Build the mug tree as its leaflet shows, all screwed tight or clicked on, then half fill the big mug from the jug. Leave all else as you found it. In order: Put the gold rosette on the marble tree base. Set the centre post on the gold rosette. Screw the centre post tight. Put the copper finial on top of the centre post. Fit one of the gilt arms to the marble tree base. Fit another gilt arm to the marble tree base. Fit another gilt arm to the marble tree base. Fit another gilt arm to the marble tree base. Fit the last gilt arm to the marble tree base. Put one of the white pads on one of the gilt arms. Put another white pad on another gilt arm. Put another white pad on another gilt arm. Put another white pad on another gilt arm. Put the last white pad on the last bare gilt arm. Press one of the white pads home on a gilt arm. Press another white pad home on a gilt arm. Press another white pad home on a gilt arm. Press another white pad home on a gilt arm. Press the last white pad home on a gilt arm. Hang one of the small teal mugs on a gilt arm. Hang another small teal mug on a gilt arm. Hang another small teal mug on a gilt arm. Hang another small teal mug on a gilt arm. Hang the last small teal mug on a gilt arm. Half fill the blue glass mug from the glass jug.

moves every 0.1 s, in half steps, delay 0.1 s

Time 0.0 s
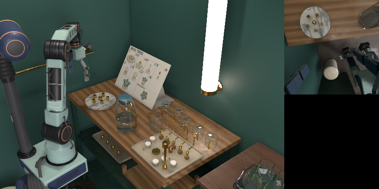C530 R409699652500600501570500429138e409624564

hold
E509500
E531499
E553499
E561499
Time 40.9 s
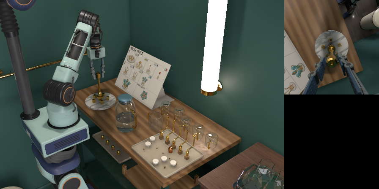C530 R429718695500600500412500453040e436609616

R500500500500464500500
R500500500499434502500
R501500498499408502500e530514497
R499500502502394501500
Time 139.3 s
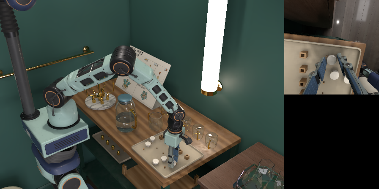C530 R536759544500600499449500414032e482621530

hold
hold
hold
hold
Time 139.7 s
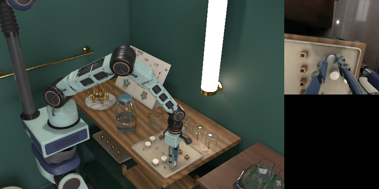C530 R536759544500600499449500414028e482621530

R500488500
R499472502
R494446508e475466494
R486426519502498501500e461450499
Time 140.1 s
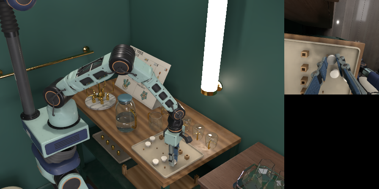C530 R536755544500600499449500414028e479617530

R471418536502494501500e455440514
R459418552500490500500e449436525
R450422567499488502500e447436531
R443426577499486502500
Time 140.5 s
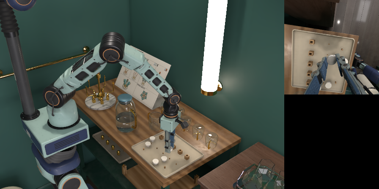C530 R530739551501600500453500412028e471606533

R437428585500486503500
R430432590502486501500
R429438592502484501500
R428442593499484502500
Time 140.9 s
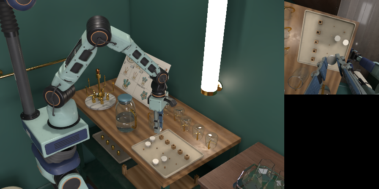C530 R514722571501600500464500407028e454591544

R430444595499484502500e445468534
R428444596500484503500
R428446596502484501500
R428450596502484501500
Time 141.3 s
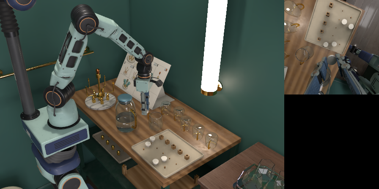C530 R499709592501600499475499403028e441584552

R426454599502482501500
R425458601500482503500
R426462602499482502500
R425464604500484500500e494500521
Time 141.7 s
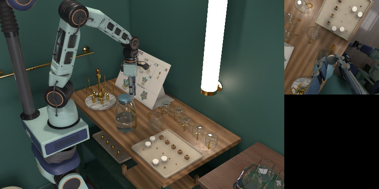C530 R484701611502600499486499401028e434582557

R422470604502484501500
R424474603502482501500
R424480603502482501500
R424484603500482500500
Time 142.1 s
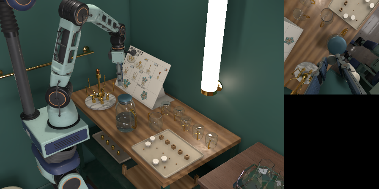C530 R467693633502600499499499400028e434583563

R422488604500482500500
R421492606502482501500e538530566
R421496606502482501500e535536576
R421498606502482501500e524540585
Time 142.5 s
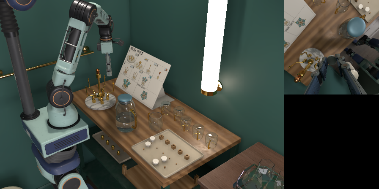C530 R450691656502600498513498401028e441588576

R421504606502482501500e511544593
R421508606503482500500e500550597
R422512604501482498500e489556599
R422518604500482500500
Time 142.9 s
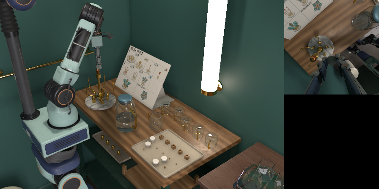C530 R430691682502600498528497404028e443601602

R426528599502484501500
R433538590503486500500
R446548572503488500500
R459558555503490500500
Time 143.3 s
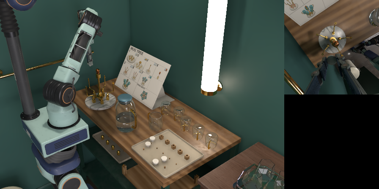C530 R416697700502600497538496407028e437612618

R478558533503494500500e491542533
R492546514
R500530503
R500518500
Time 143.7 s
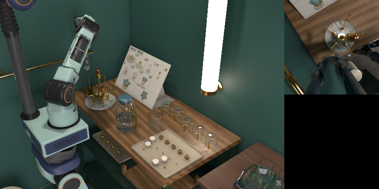C530 R410709708503600498542497409028e433622627

hold
R503502500
hold
hold
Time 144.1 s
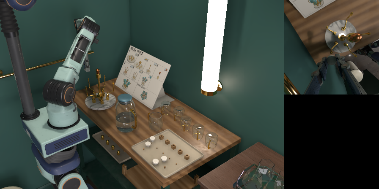C530 R410711708503600498542497409028e433623627

R500510500
R499524502
R500540500
R500546500501498498500
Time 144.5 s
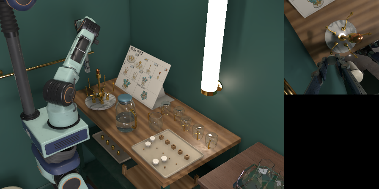C530 R410715708503600498542497409028e434624628

R501540498
R500526500
R500518500
R501518498
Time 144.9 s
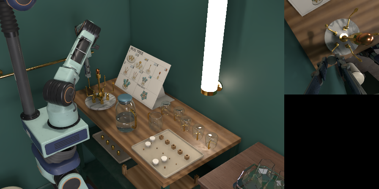C530 R410722708504600499543497410028e434626629

R501516498
R500512500
R500506500
R500504500
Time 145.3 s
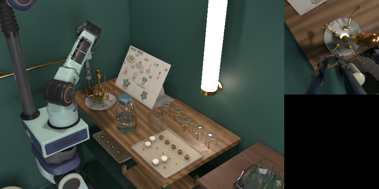C530 R410725708504600499543497410028e434627630

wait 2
R500512500
R500520500
R503526500
R504532498
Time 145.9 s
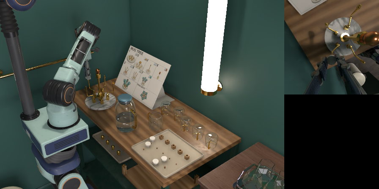C530 R410725708504600500543498410028e434628630

hold
hold
R506520495496500499490e509512502
R505512496
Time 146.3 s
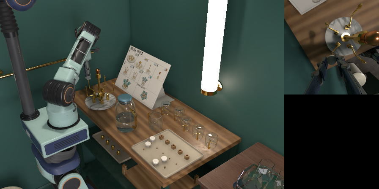C530 R410725708503600500543498410028e434628630

R505506496
R504502498500500500514
R501500498
hold
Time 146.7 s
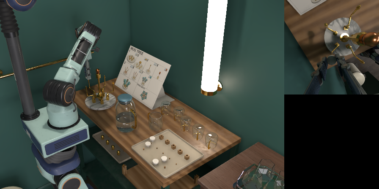C530 R410725708503600499543497410035e435628630

hold
hold
R502500501
hold
hold
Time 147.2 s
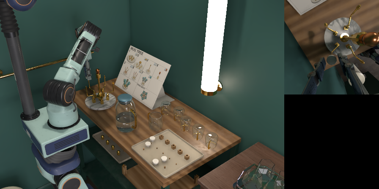C530 R410725708503600499543498410042e435628630

hold
R500488500
R500472500
R501444498
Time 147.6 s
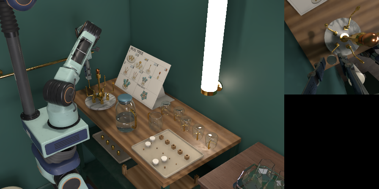C530 R410722708503600499543498410042e434626629

R504422495
R510404487
R518400476e509452464
R527404460e519448454
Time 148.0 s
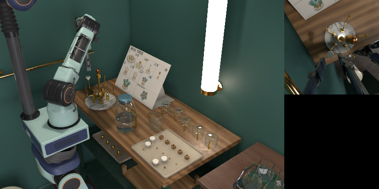C530 R412703705503600499543498410042e435617623

R537412447
R550424430
R562438417
R570456405499498502500e533438402
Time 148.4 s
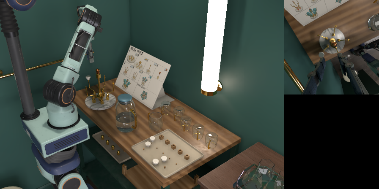C530 R423686691504600500543498410042e440603606

R575472396e526444398
R577486393e513450395
R578496391497498500500e501454398
R578506391e490460406
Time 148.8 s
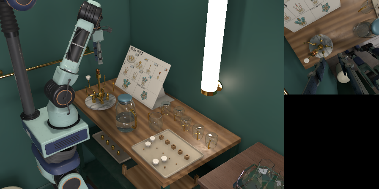C530 R439682668503600500544499410042e443591583

R577514393499498502500
R577518393
R577520393
R575526396497500500500e469482445
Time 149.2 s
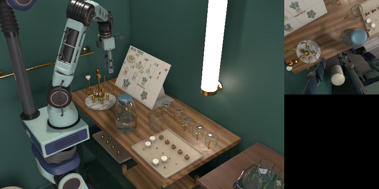C530 R457686645502600500545499411042e436583565

R575532396e476488455
R576536395499498502500
R574538398
R572542399
